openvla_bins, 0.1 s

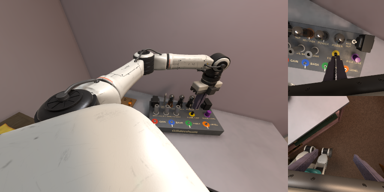R 352 309 7, 0 77 64, 47 57 -68, 128. L 301 62 556, 0 77 64, 97 -16 19, 5. Base. Head 62 40. Camera 1334, 0 -77 -64

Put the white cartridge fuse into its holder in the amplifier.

128 128 128 128 128 128 255 128 128 128 128 128 128 11 128 128 128 128 128
